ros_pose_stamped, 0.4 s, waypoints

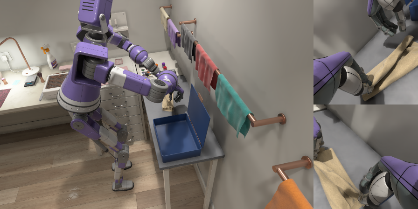R 469 0 799, -34 0 -94, 91 25 -33, 18, tips 15 30 124, 21 63 126, 4 64 126, -13 64 122. L 438 162 775, 0 -1 -100, -95 31 0, 0, tips 14 -40 125, 21 -52 126, 4 -49 125, -13 -47 122. Base. Camera 232 -1137 1757, 8 75 -65, 99 -16 -6
right_pose: {position: {x: 0.4694, y: 0.0002, z: 0.7988}, orientation: {x: -0.605, y: -0.777, z: 0.107, w: 0.136}}
right_gripper: {position: 0.0183}
right_thumb: {thumb_x: 0.0153, thumb_y: 0.0301, thumb_z: 0.1242}
right_index: {index_x: 0.0212, index_y: 0.0630, index_z: 0.1255}
right_middle: {middle_x: 0.0039, middle_y: 0.0637, middle_z: 0.1257}
right_ring: {ring_x: -0.0128, ring_y: 0.0639, ring_z: 0.1219}
left_pose: {position: {x: 0.4382, y: 0.1622, z: 0.7745}, orientation: {x: 0.589, y: -0.808, z: 0.001, w: 0.004}}
left_gripper: {position: 0.0000}
left_thumb: {thumb_x: 0.0142, thumb_y: -0.0396, thumb_z: 0.1255}
left_index: {index_x: 0.0213, index_y: -0.0517, index_z: 0.1261}
left_middle: {middle_x: 0.0040, middle_y: -0.0486, middle_z: 0.1254}
left_ring: {ring_x: -0.0125, ring_y: -0.0472, ring_z: 0.1217}
base: {forward: 0.0000, left: 0.0000, turn_left: 0.000}

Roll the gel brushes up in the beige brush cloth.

right_pose: {position: {x: 0.4691, y: 0.0013, z: 0.7979}, orientation: {x: -0.608, y: -0.774, z: 0.110, w: 0.139}}
right_gripper: {position: 0.0182}
right_thumb: {thumb_x: 0.0152, thumb_y: 0.0295, thumb_z: 0.1243}
right_middle: {middle_x: 0.0039, middle_y: 0.0646, middle_z: 0.1254}
left_pose: {position: {x: 0.4381, y: 0.1620, z: 0.7740}, orientation: {x: 0.588, y: -0.809, z: 0.000, w: 0.002}}
left_thumb: {thumb_x: 0.0153, thumb_y: -0.0490, thumb_z: 0.1227}
left_index: {index_x: 0.0205, index_y: -0.0446, index_z: 0.1241}
left_middle: {middle_x: 0.0045, middle_y: -0.0480, middle_z: 0.1248}
left_ring: {ring_x: -0.0125, ring_y: -0.0471, ring_z: 0.1217}
base: {forward: 0.0000, left: -0.0001, turn_left: 0.000}
